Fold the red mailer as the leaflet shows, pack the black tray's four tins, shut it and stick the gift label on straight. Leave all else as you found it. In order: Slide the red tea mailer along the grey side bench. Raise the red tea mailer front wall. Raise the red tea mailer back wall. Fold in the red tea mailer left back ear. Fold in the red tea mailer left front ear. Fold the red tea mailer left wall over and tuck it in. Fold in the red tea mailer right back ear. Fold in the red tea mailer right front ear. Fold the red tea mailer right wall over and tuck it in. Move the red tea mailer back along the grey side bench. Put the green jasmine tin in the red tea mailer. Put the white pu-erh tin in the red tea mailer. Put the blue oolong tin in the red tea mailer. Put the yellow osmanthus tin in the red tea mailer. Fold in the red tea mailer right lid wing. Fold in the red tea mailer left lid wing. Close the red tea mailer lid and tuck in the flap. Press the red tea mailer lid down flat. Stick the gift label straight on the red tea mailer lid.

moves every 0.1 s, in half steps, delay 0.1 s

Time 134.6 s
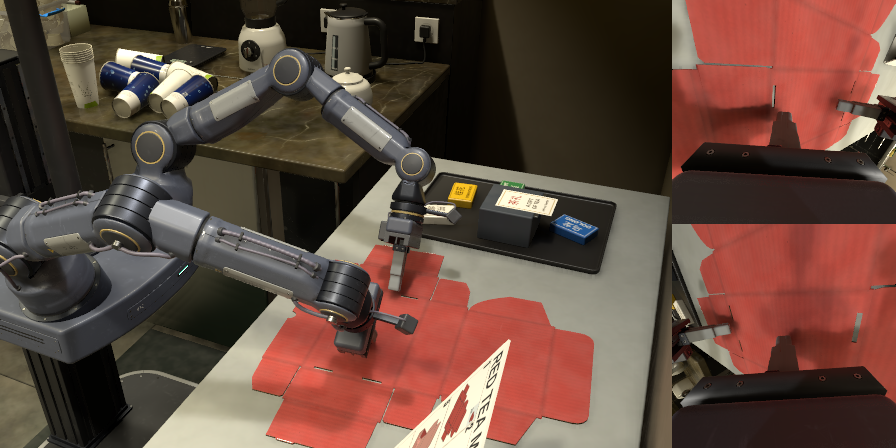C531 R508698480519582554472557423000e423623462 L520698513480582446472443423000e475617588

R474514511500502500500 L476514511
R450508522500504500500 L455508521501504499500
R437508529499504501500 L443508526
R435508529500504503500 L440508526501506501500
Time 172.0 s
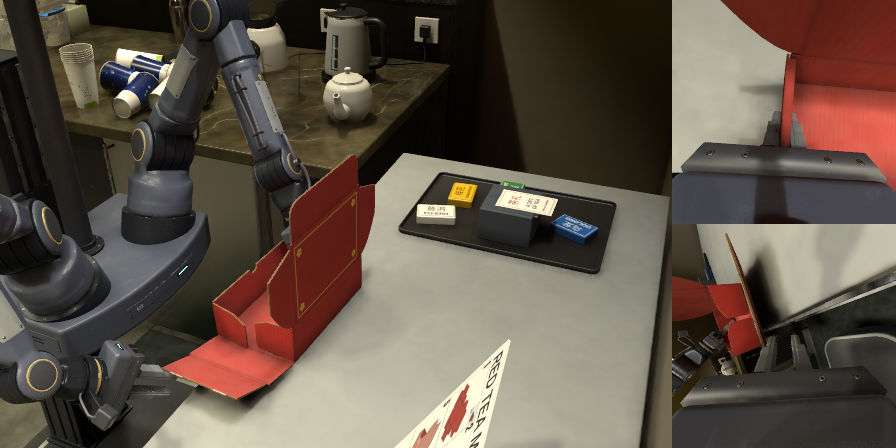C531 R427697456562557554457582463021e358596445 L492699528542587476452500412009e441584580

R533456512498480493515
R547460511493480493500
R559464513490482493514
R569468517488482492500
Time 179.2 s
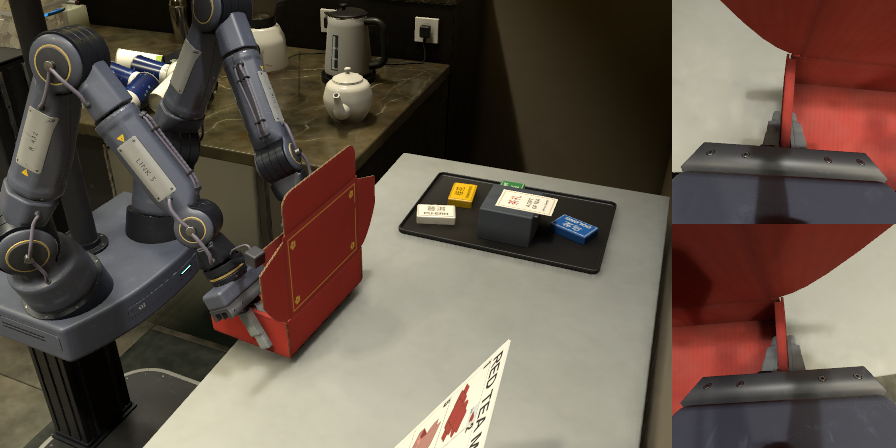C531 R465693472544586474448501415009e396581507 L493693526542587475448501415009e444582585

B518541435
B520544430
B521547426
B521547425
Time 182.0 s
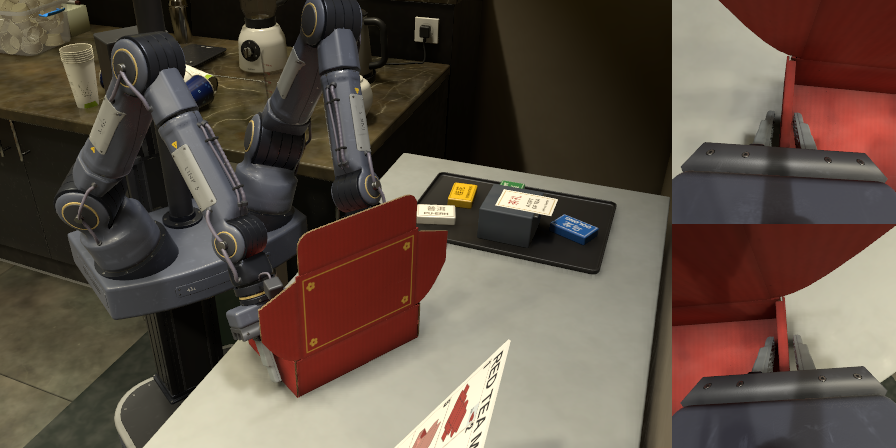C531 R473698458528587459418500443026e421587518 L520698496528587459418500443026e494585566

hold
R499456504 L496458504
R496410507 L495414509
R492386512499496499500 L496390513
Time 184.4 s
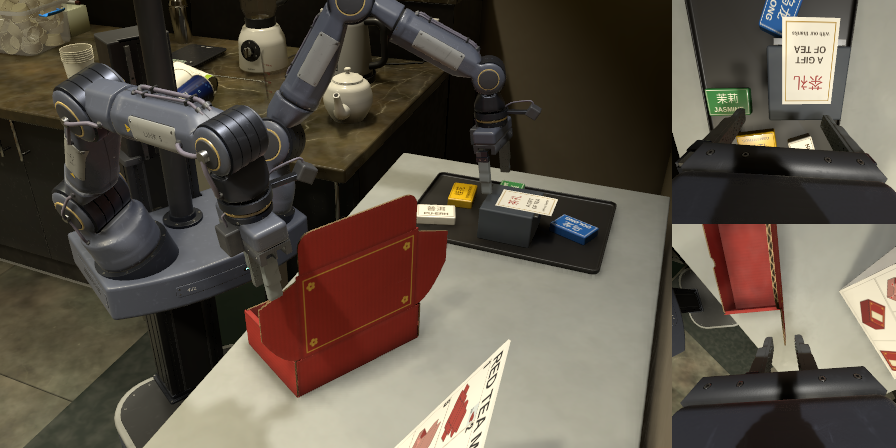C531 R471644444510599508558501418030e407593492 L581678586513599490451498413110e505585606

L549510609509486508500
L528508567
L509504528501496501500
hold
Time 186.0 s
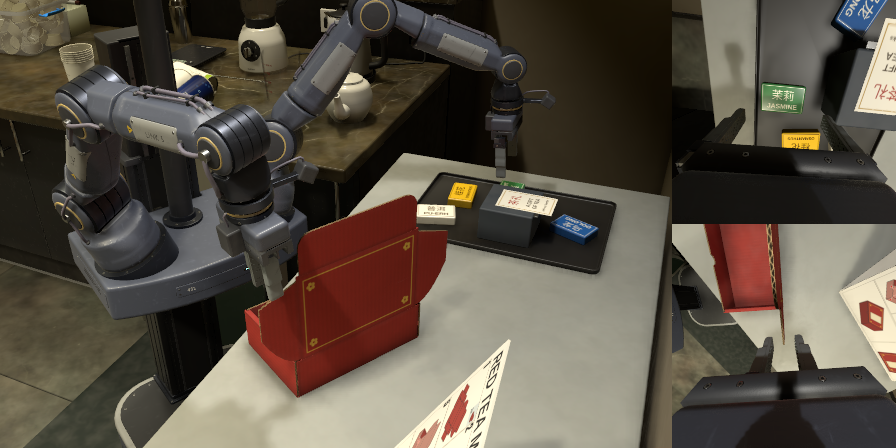C531 R471644444509599507558501419030e407594492 L591681607508600496459500409110e514592607

L501578501
R496500502 L499552501
L497522500
hold
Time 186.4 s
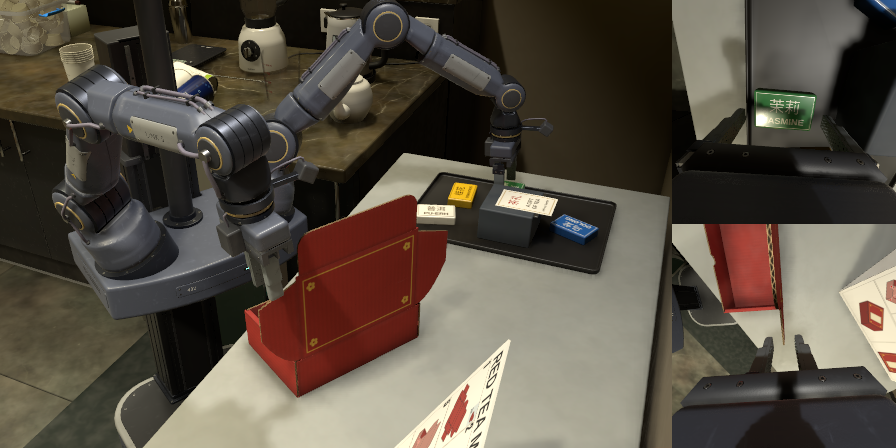C531 R471644444509599507558501419030e407593492 L592697607508600496458500409110e520598607

hold
L499500501500500500469
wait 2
L497500500
hold
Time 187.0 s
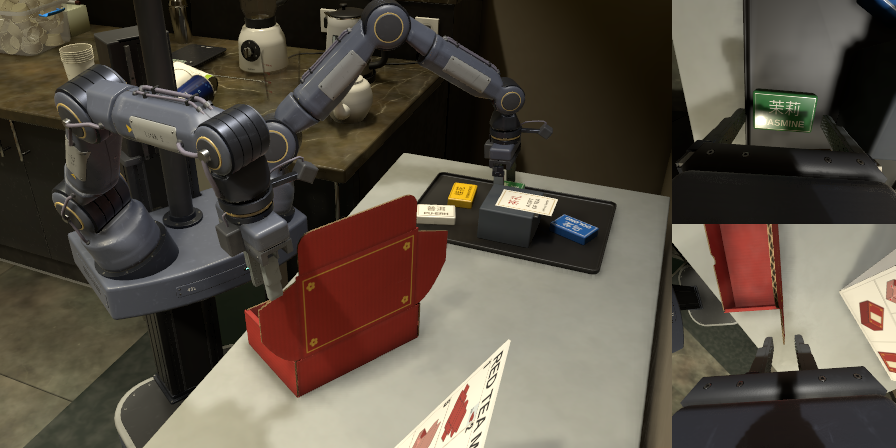C531 R471644444509599507558501419030e407593492 L591697607508600496458500409110e520598607

hold
hold
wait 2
L500500500500500500494
hold
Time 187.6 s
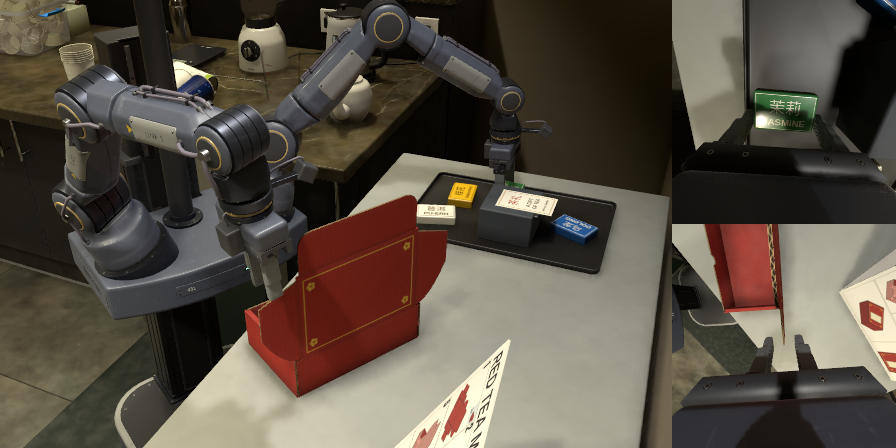C531 R471644444509599507558501419030e407593492 L591697607508600496458500409084e520598607

hold
hold
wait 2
L497452500
L496406499
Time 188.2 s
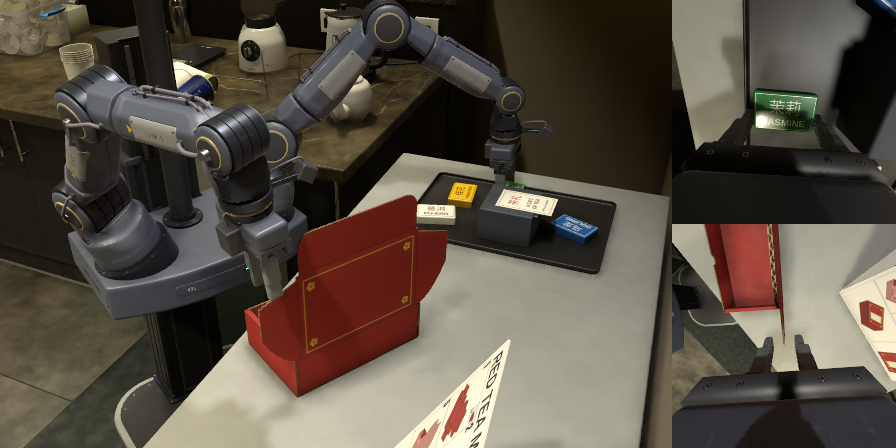C531 R471644444509599507558501419030e407593492 L591697607507600496458500409084e519597607

L485388486500502500500
L471404467500504500500
L447442437500508500500
L426478412500510500500
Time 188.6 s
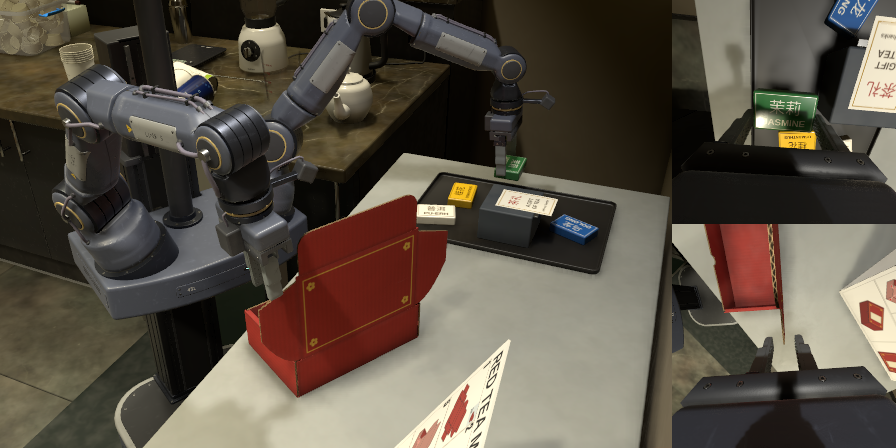C531 R471644444509599507558501419030e407593492 L587675602508600496457500410084e508587607

L417500401500512500500
L414502396500512500500
L417502398500512500500
L419502400499512501500
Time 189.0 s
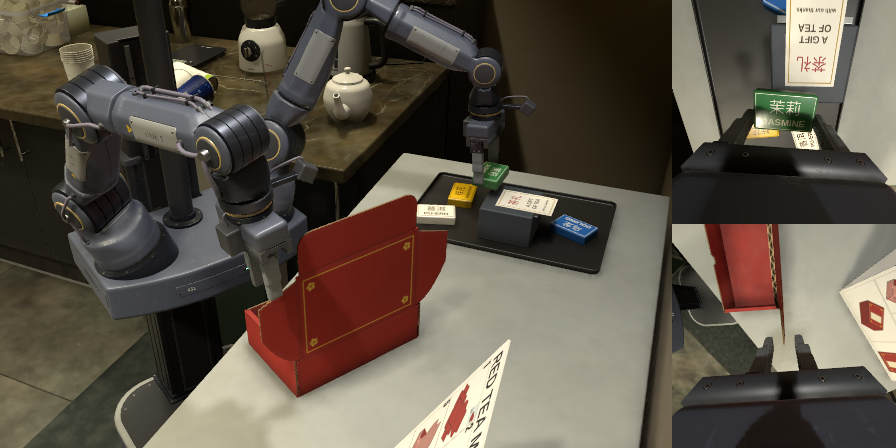C531 R471644444509599507558501419030e407593492 L573674583508600496450501413084e500583606

L416502397499512501500
L416502397499512501500
L417502401500512500500
L416502397500512500500
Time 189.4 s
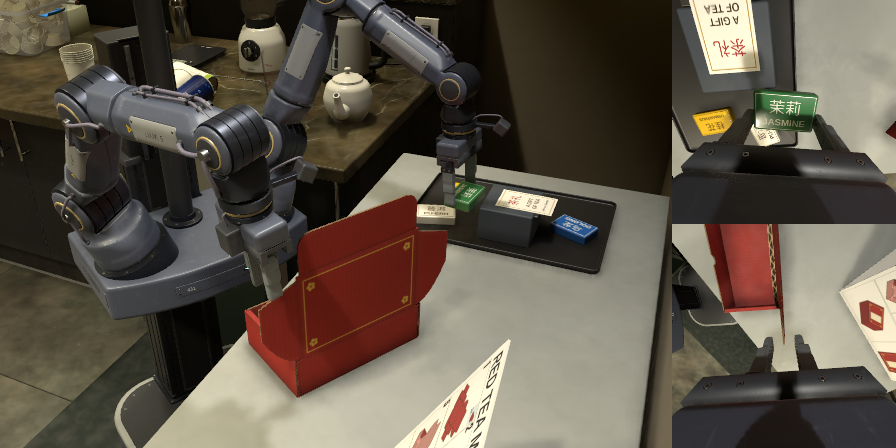C531 R471644444509599507558501419030e407593492 L555675562507600495443500418084e495580606

L419502400499512501500
L419502400499512501500
L417502398499512499500
L416502400499512499500
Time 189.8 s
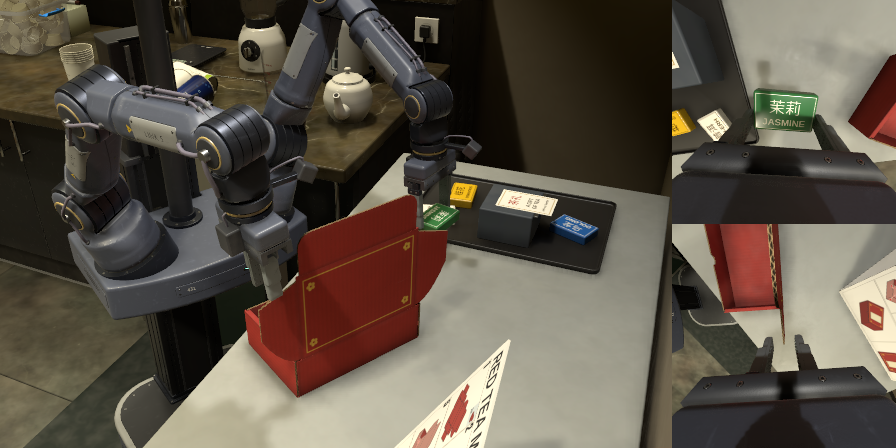C531 R471644444509599507558501419030e407593492 L538675540506600495436500423084e496580601

L417502401499512501500
L417502398499512501500
L416502397500512500500
L419502400500512500500
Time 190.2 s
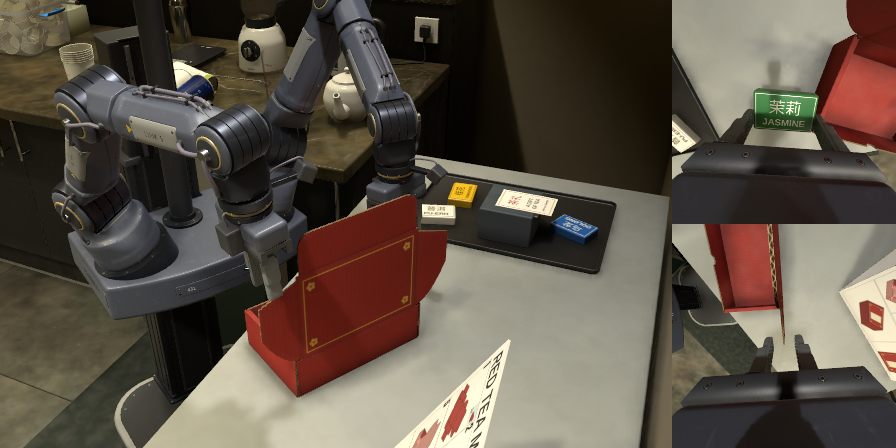C531 R471644444509599507558501419030e407593492 L520675518506600494429500429084e499582589

L417502398499512501500e503520421
L416502397497512500500e498524417
L417502398499512499500
L416502397499512499500
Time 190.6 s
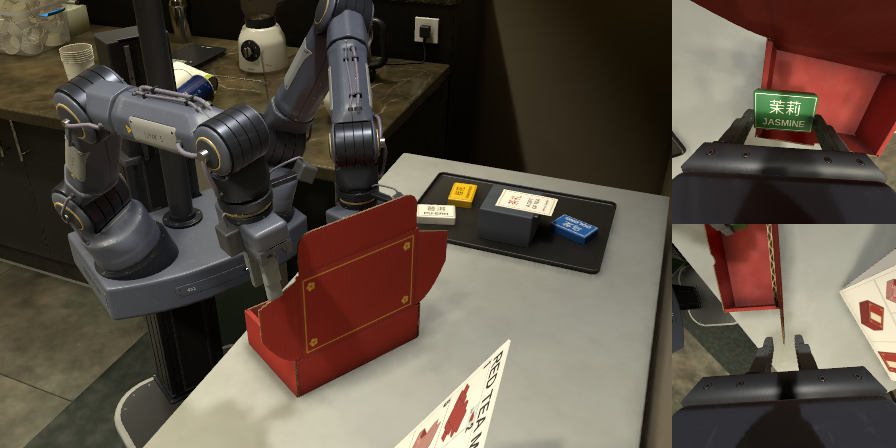C531 R471644444509599507558501419030e407593492 L503676496505600494423500436084e499586572

L419502400499512501500
L423502407499510501500
L448502441
L482500481499502499500
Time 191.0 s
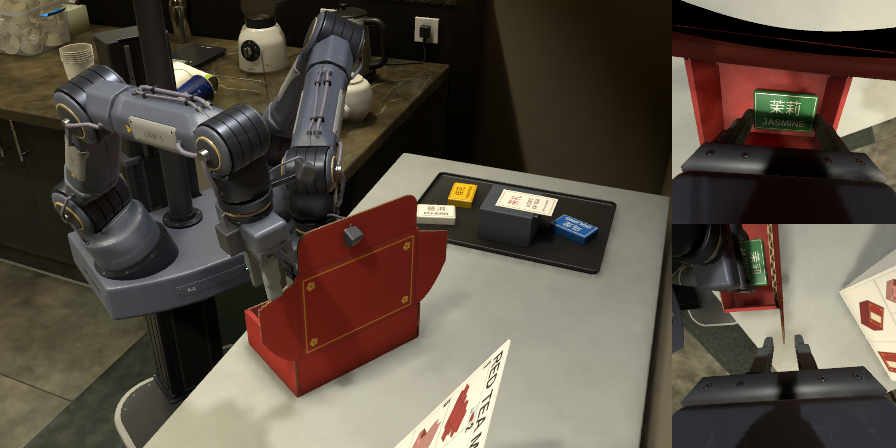C531 R471644444509599507558501419030e407593492 L486676475505600493418500442084e493593552

hold
hold
hold
hold
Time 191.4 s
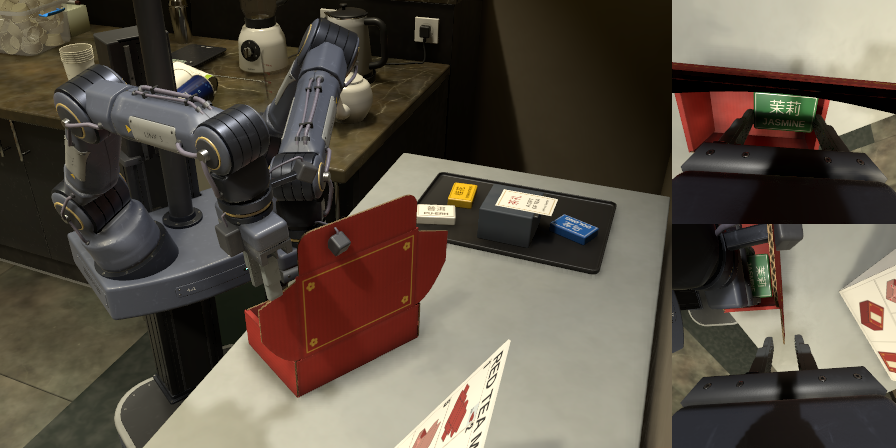C531 R470644444509599508558501419030e407593492 L484676472505600493418500443084e492594550

L500502506
hold
L502500504
hold
hold
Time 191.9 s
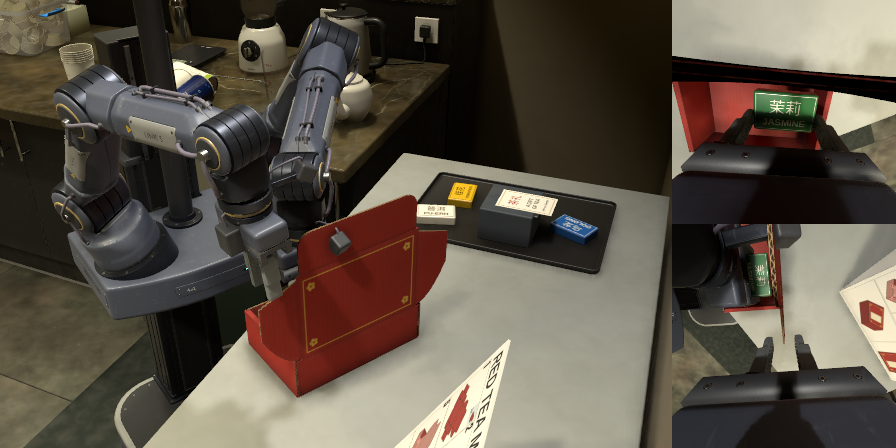C531 R470644444509599508558501419030e407593492 L484676473505600493418500443084e492593550

hold
L505540491
L512578484
L511590485
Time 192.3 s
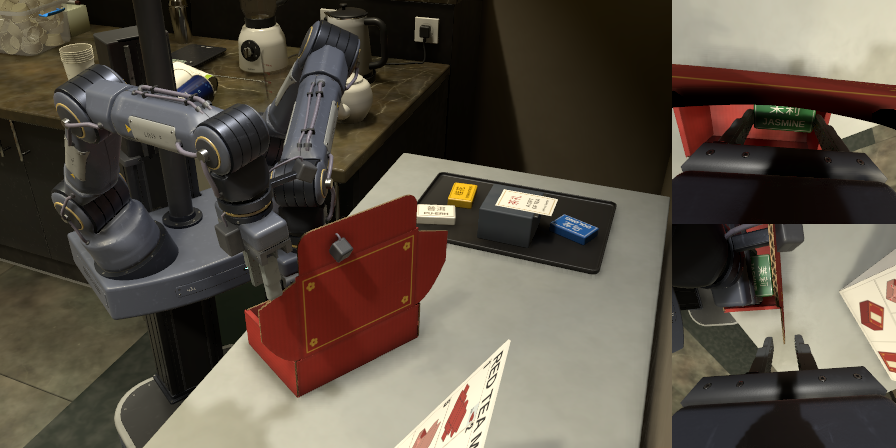C531 R470644444509599507558501419030e407593492 L485681471505600493418500443084e493594549

L508574491
L507556493
L505542494500500500510
L501520496500500500509
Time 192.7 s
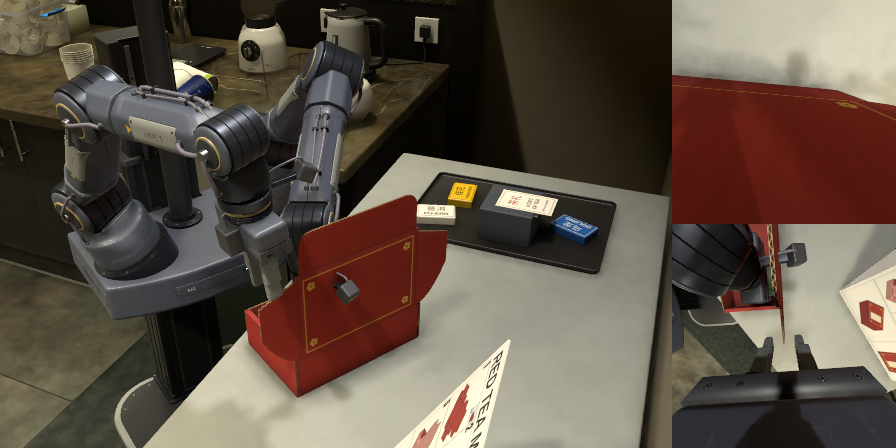C531 R471644444509599507558501419030e407593492 L487697469505600493418500443084e494602541

L500508500
L500500500
hold
hold
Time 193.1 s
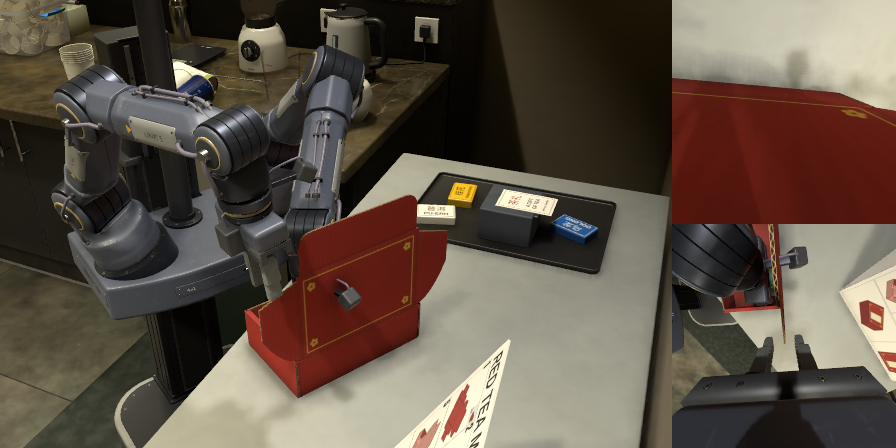C531 R470644444509599507558501419030e407593492 L487697468505600493418500443093e494603541

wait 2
L496458507
L493414513500500500489e500464538
L491388527e499452554
L497394547500496500500
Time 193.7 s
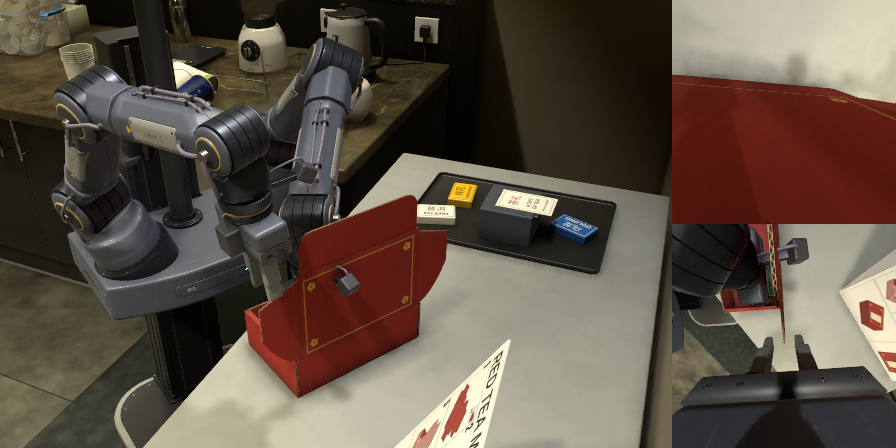C531 R470644444509599508558501419030e407593492 L487689469505600493418500443093e494599544

L518432577501486501500
L543476603501478501500
L559504615501476501500
L564510619502476504500
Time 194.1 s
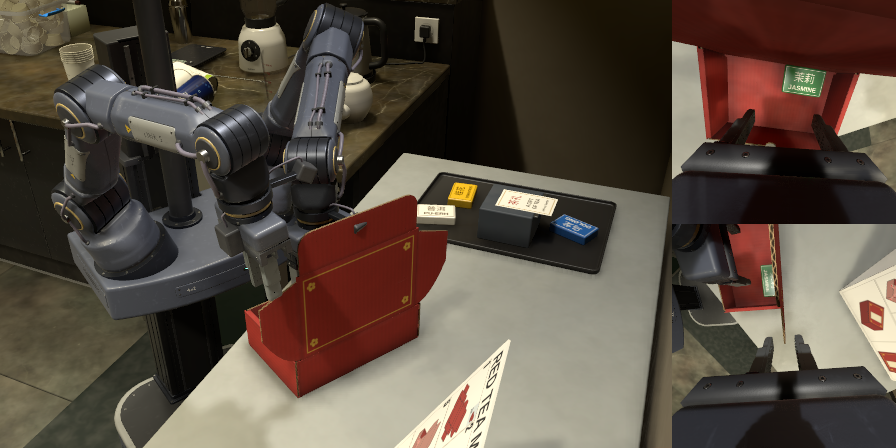C531 R470644444509599508558501419030e407593492 L490674484505600493423500436082e495588561

L561512617502476504500
L562512618503474503500
L559512618503474503500
L559512615503476503500
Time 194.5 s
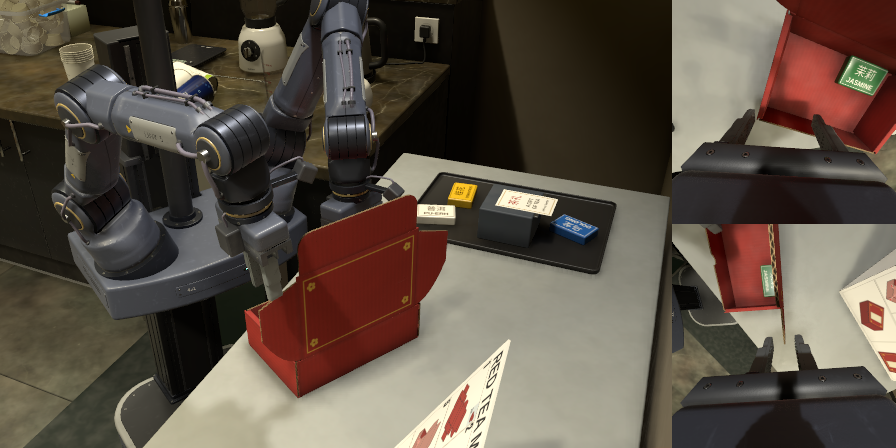C531 R471644444509599508558501419030e407593492 L504676509504600495436498423082e497582581

L561512617503476503500
L561512617501474501500
L561512617501474501500
L561512617503474503500
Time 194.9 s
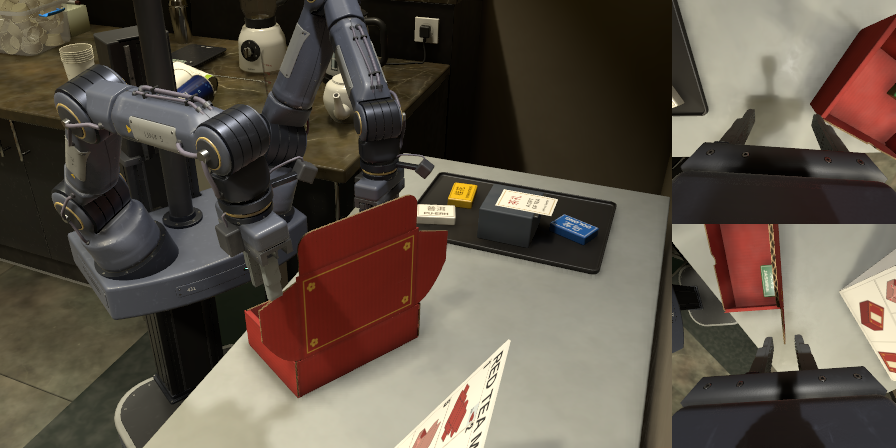C531 R471644444509599508558501419030e407593492 L516678533503600496451498413082e494579598

L561512614504476501500
L561512614503476500500
L561512617501476501500
L558512614503476503500
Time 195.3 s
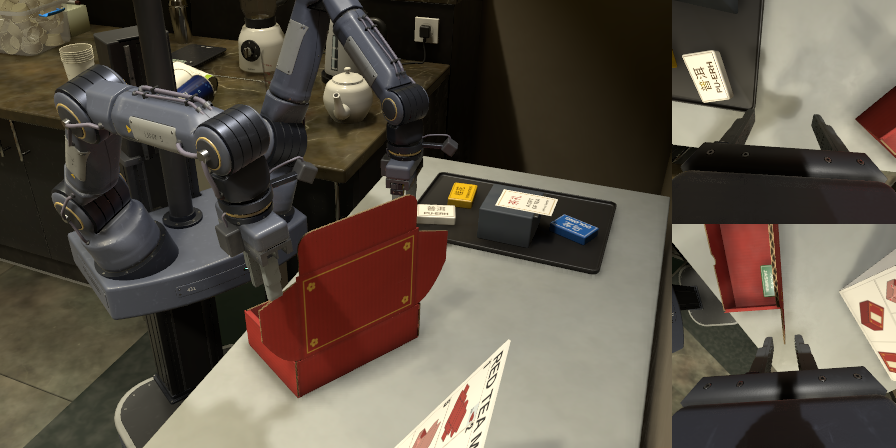C531 R471644444509599508558501419030e407593492 L530680558502600498468499405082e488578609

L559512615503476503500
L558510608501476501500
L536506569503484500500
L512504528
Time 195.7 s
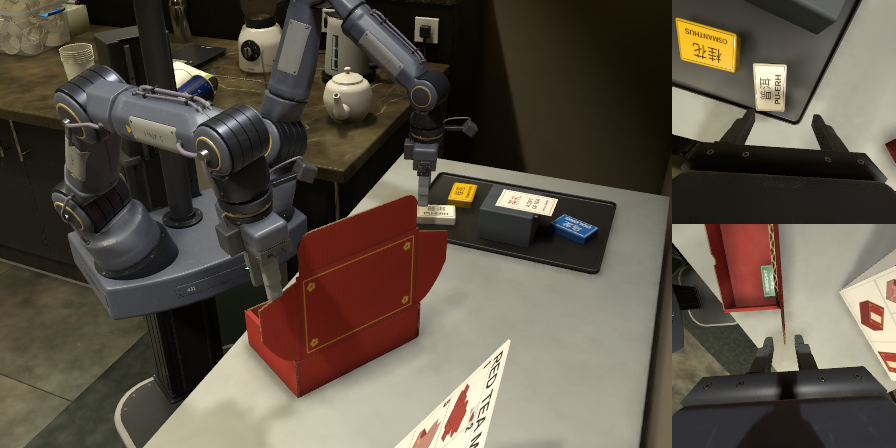C531 R471644444509599507558501419030e407593492 L542682581500600499485499401082e487578611

hold
hold
L499500499
hold
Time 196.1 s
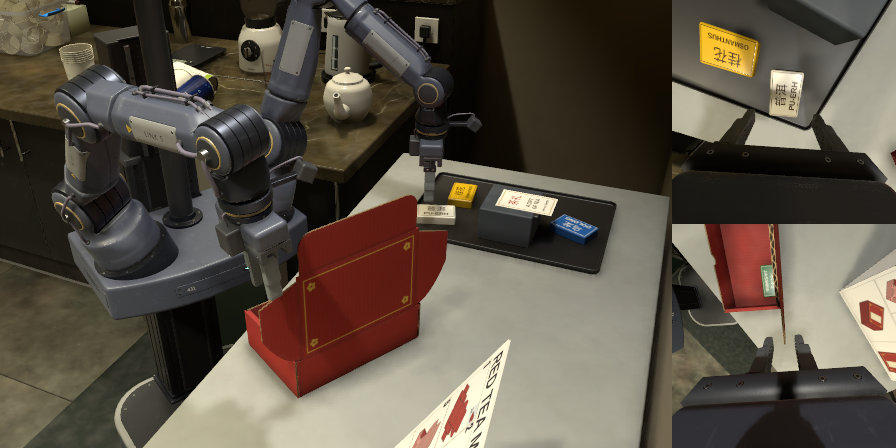C531 R471644444509599507558501419030e407593492 L544683585500600500488500401082e487578611

L497524500
L493566504500502500500
L492588506
L494576503499502499500
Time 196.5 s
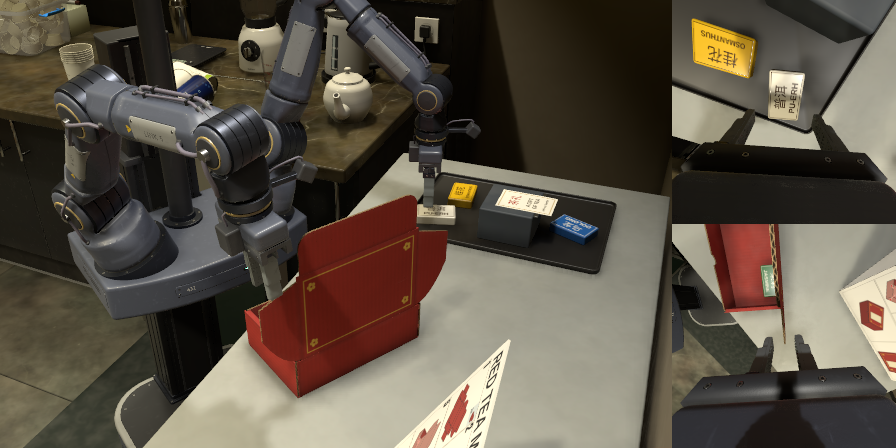C531 R471644444509599507558501419030e407593492 L544689585500600500487500401082e491578609

L497552500
L499524501
hold
L499500501
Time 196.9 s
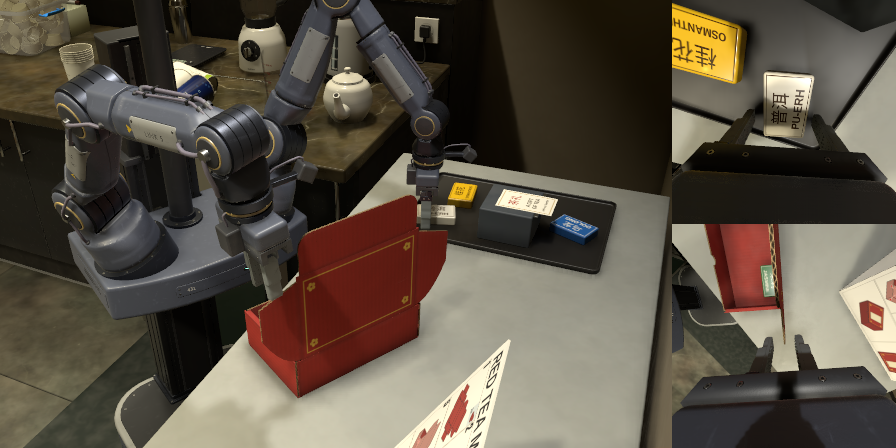C531 R471644444509599507558501419030e407593492 L543700585500600500486500401082e498581605

L500500500500500500468
hold
hold
L497502500
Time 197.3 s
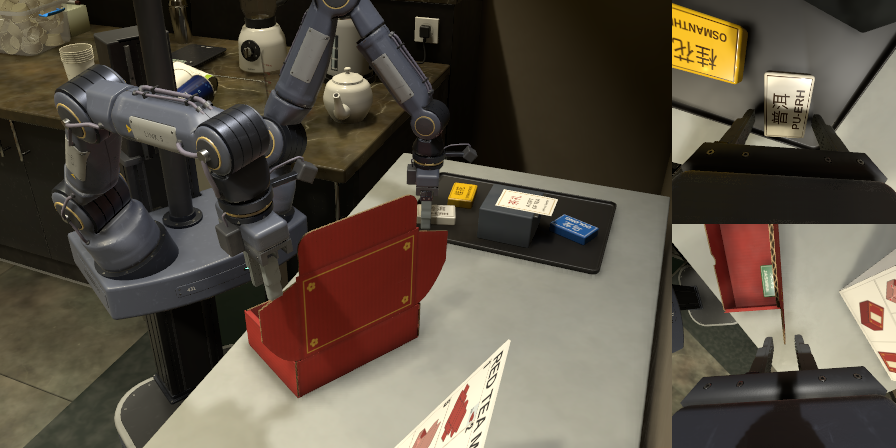C531 R471644444509599507558501419030e407593492 L543700585500600500486500401082e498581605

hold
hold
hold
hold
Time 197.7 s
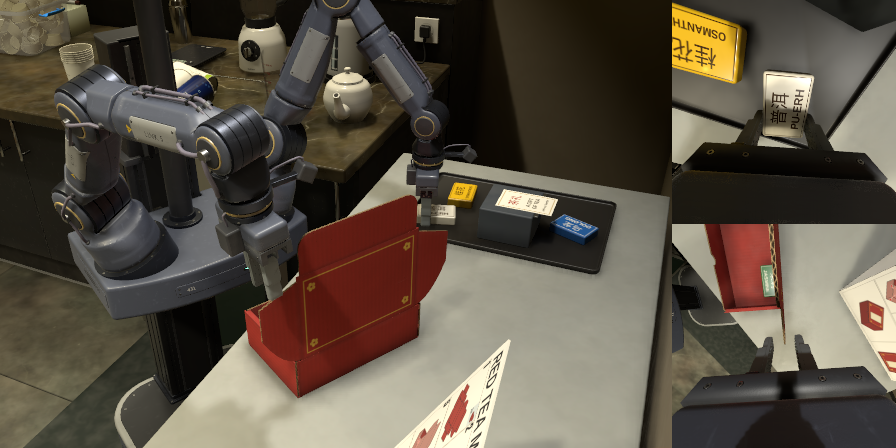C531 R471644444509599507558501419030e407593492 L543700585500600500486500401055e498581605

L499502501500500500494
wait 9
L499452501
L500406497
L502386483500504500500
L507400460500508500500
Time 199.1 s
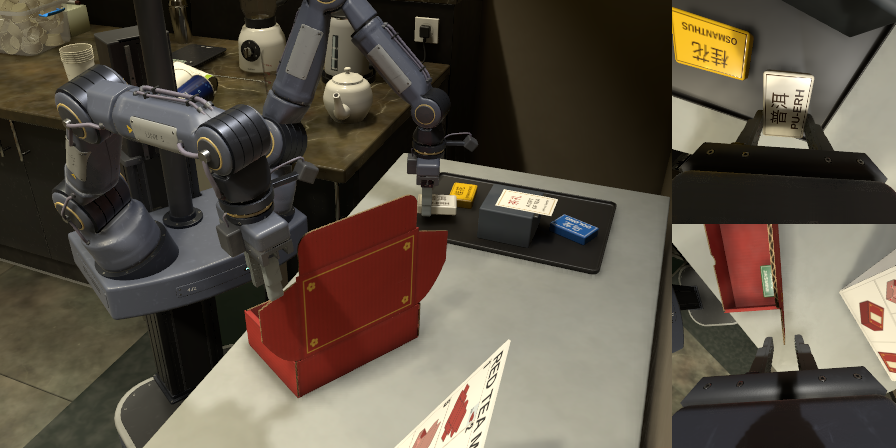C531 R471644444509599507558501419030e407593492 L543687584500600500486500401055e488578611

L516436422500516500500
L520466387500524500500
L522488370500526500500
L521492369500526500500
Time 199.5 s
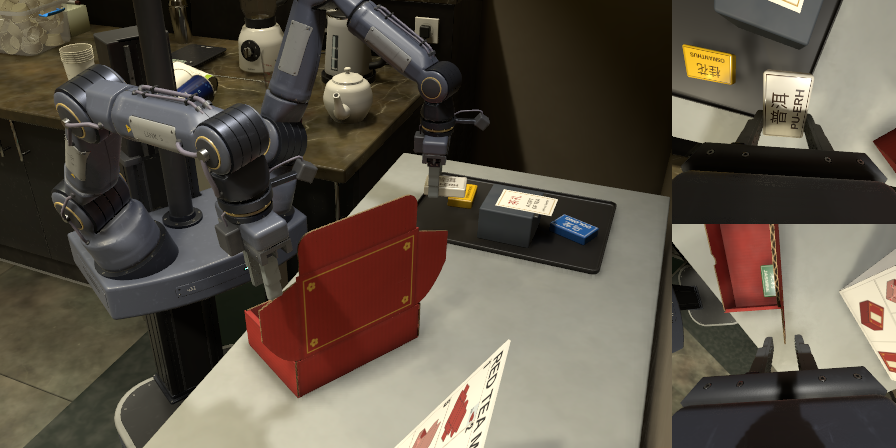C531 R471644444509599507558501419030e407593492 L546676570500600500475500403055e490578608

L516492368500526500500
L509494369499528499500
L485496372497530500500
L460500378497530500500e525520444
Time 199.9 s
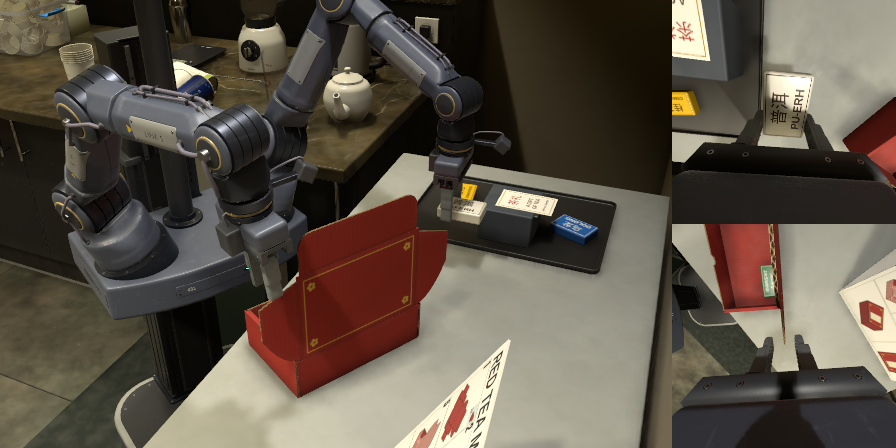C531 R471644444509599507558501419030e407593492 L550674542500600501457501410055e501583594

L432506391499528499500
L415510407499526499500
L403510413500526500500
L401512416500526500500
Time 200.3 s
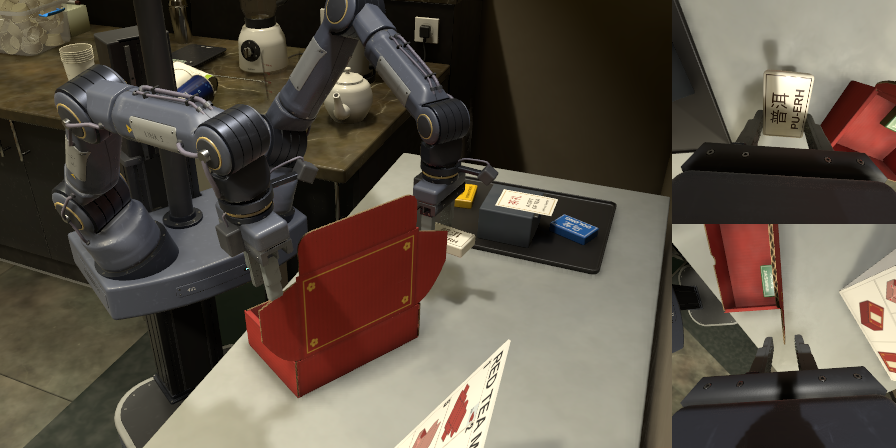C531 R471644444509599507558501419030e407593492 L535675516500600500437500422055e504586580

L399514414500526500500
L398512416499526501500
L402512417499526501500
L405512420499526499500
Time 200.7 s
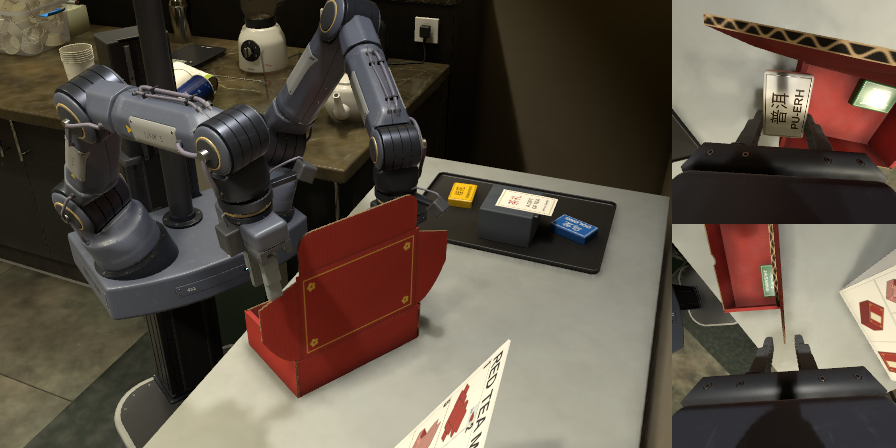C531 R471644444509599507558501419030e407593492 L514677498500600500424500436055e501589566

L442508451499516499500
L475502482
hold
hold
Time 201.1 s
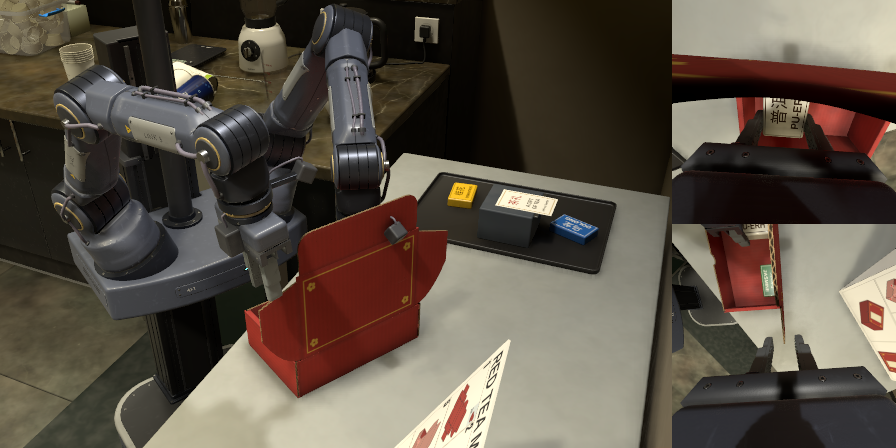C531 R470644444509599507558501419030e407593492 L503679489500600500418500443055e499590561

L500542500
L500580500
L500592500
L500576500
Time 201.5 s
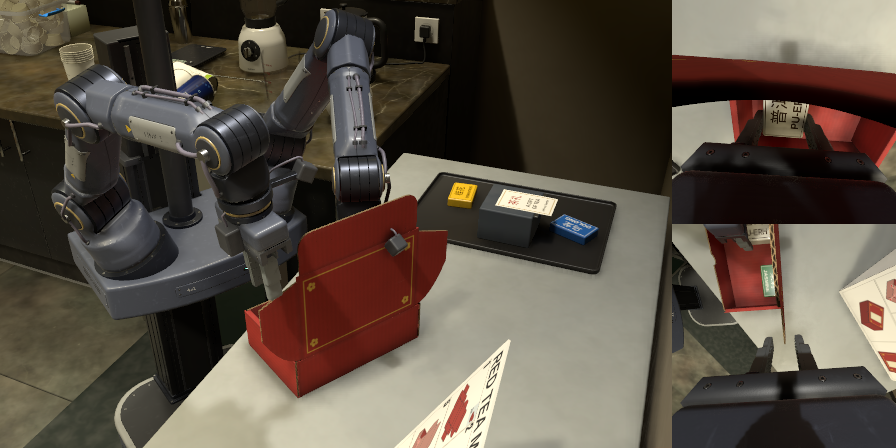C531 R471644444509599507558501419030e407593492 L504687488500600500418500443055e500592558

L503554497
L504538496500500500510
L501520496500500500509
hold
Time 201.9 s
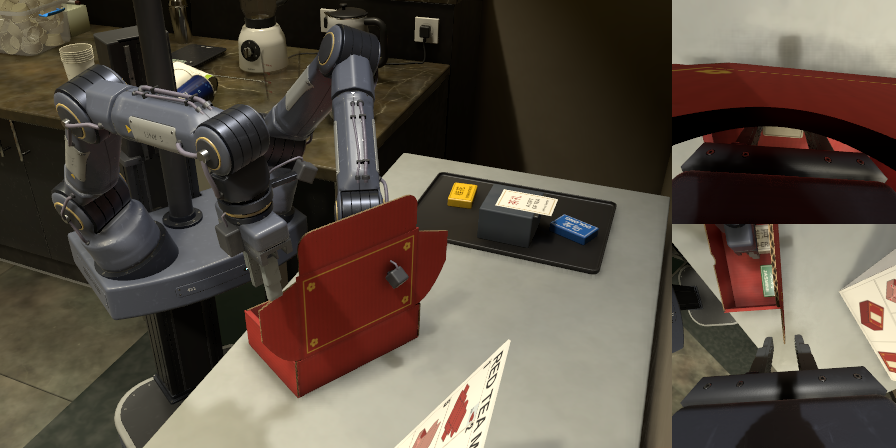C531 R471644444509599507558501419030e407593492 L504699488500600500418500443055e501597553

L500500500
hold
hold
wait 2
L497458503
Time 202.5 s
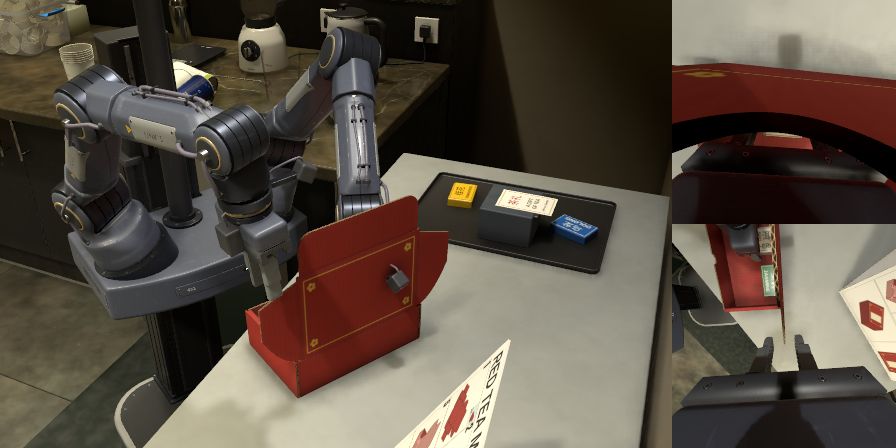C531 R471644444509599507558501419030e407593492 L504700487500600500418500443064e501598552

L499412504
L499380507e491460551
L508384515499500499518
L546416532497498497500
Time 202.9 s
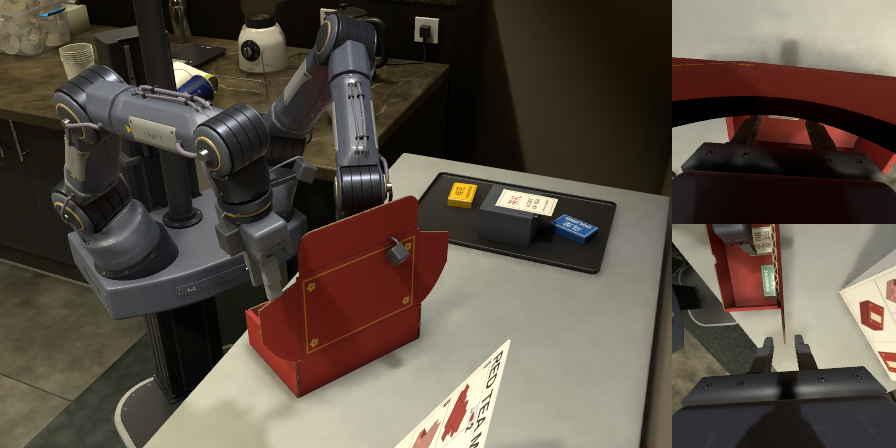C531 R470644444509599508558501419030e407593492 L504685488500600500418500443064e500592558

L584456548497498497500
L612486558497496497500
L618500561496496496500
L617506565494496495500
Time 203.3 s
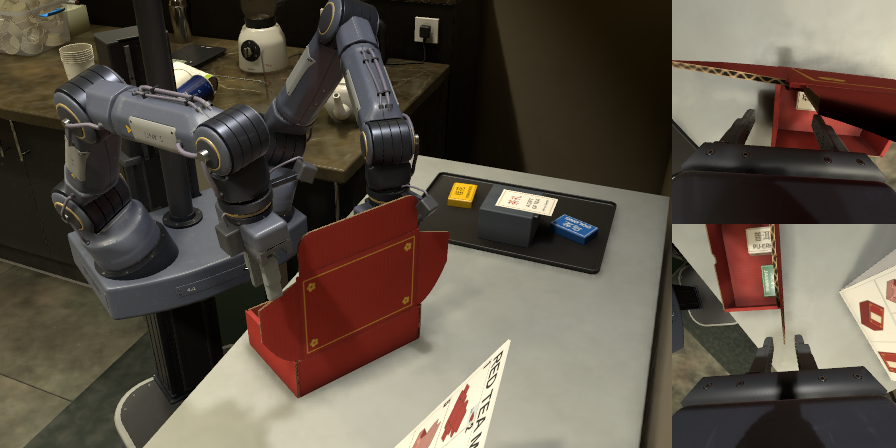C531 R471644444509599508558501419030e407593492 L519672496502600497419500442082e502588570

L613508567494496495500
L611510568494496495500
L610512567494496495500
L609510571494496495500
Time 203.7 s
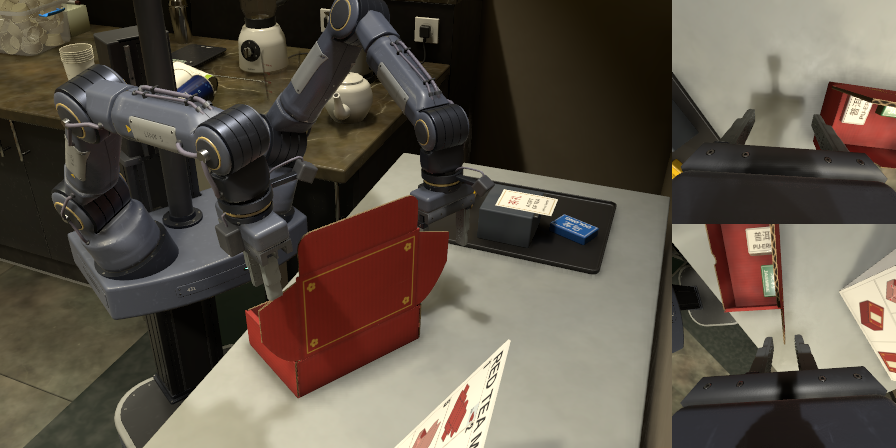C531 R471644444509599508558501419030e407593492 L544674510505600493420500440082e507588579

L609512574494496495500
L610514575496496496500
L606514571496498496500
L609512574494496495500
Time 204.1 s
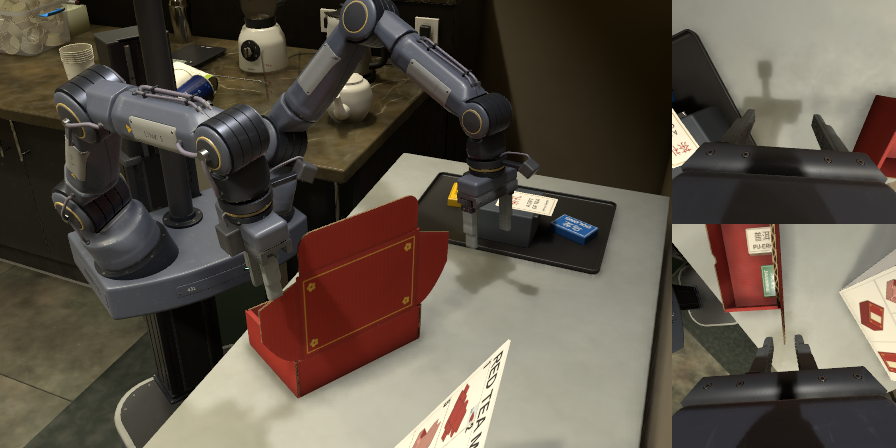C531 R471644444509599507558501419030e407593492 L567676525509599490422500437082e512591585

L609512574494496495500
L609514574494496495500
L607514573494496495500
L609512574494496495500
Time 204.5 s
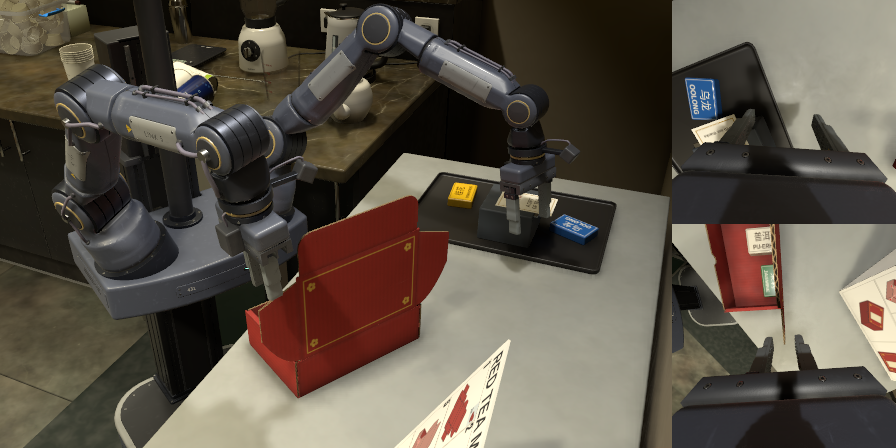C531 R471644444509599507558501419030e407593492 L590679540512598486423500436082e520597589

L606512571494496495500
L607512573494496495500
L600512569494496495500
L561508543
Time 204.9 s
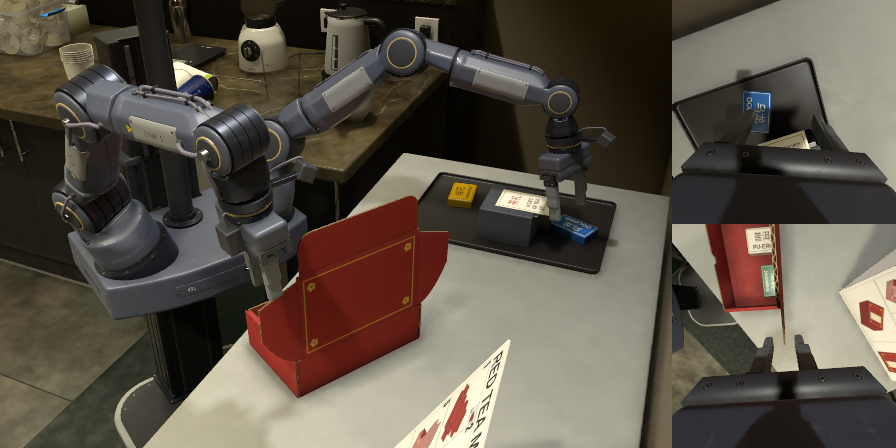C531 R471644444509599507558501419030e407593492 L616681558516597482426499433082e534616592

L525502518
L503496500500500497500
L497498500
hold
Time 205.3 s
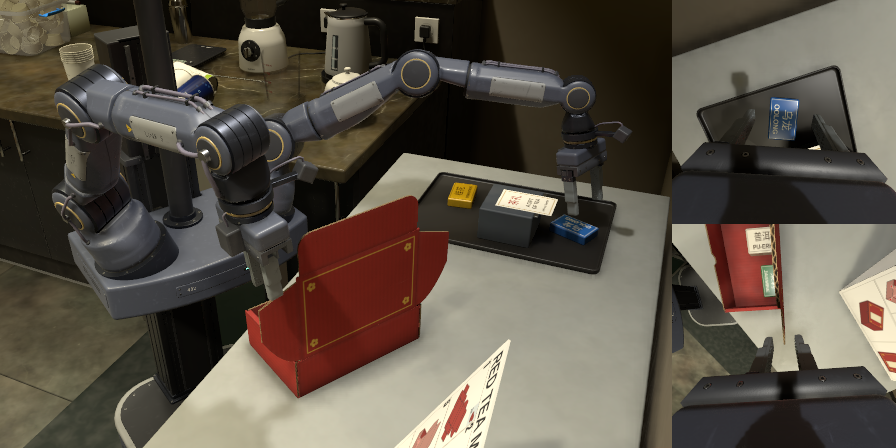C531 R471644444509599507558501419030e407593492 L622682562517597481426499433082e536619592

hold
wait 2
L499498499
L497498497
hold
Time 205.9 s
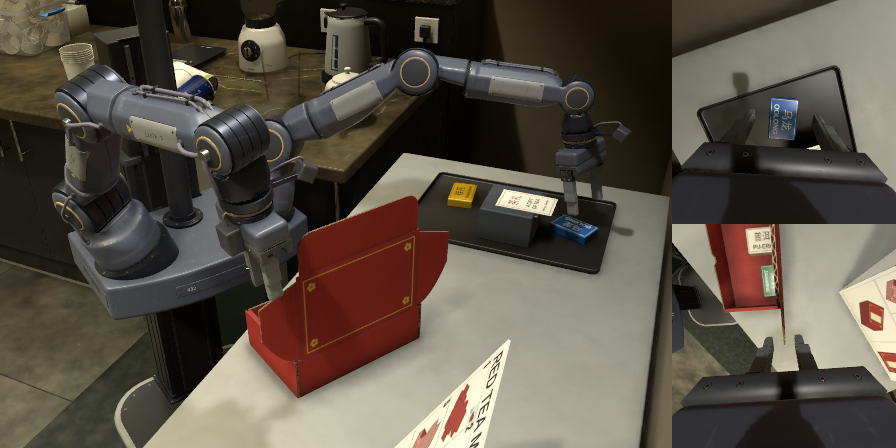C531 R471644444509599507558501419030e407593492 L622682562517597481426500433082e536619592

hold
hold
L499542499
L500584497500502500500
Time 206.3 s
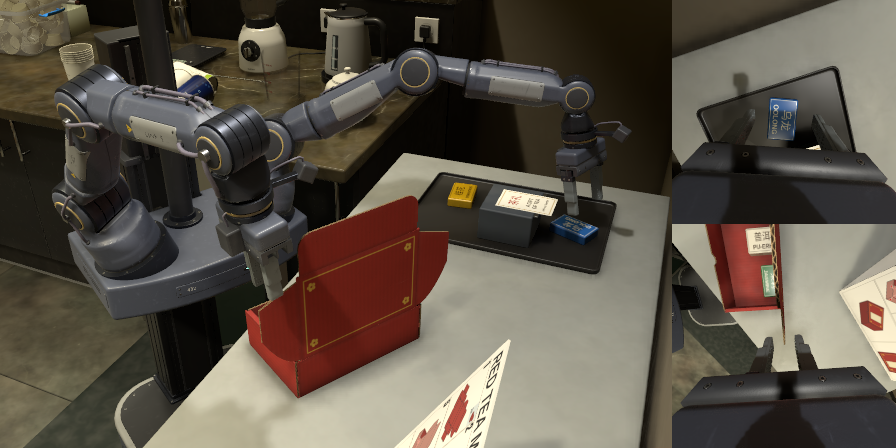C531 R471644444509599507558501419030e407593492 L622682561518597481426500433082e536618592

L499592499
L497566500
L497534500
hold
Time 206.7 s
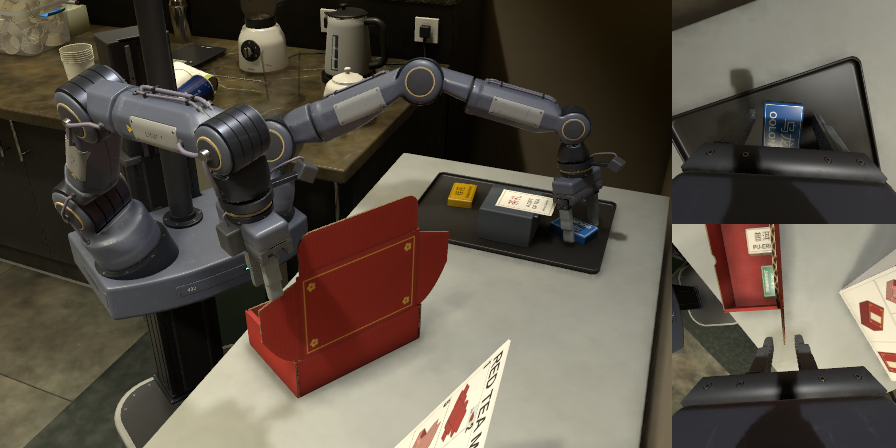C531 R471644444509599507558501419030e407593492 L622699561517597481425500434082e538623592

hold
L497498500500500500468
hold
hold
hold
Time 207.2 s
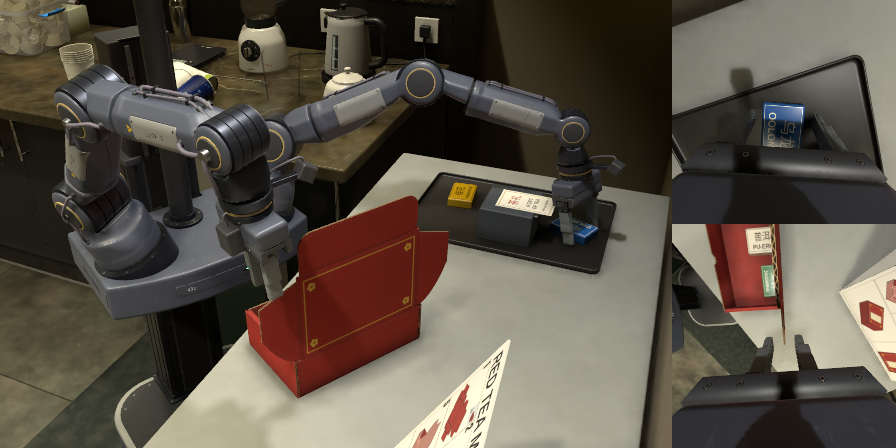C531 R471644444509599507558501419030e407593492 L622699561517597481425500434074e539624592

hold
hold
hold
L499500501500500500494
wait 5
L503484514
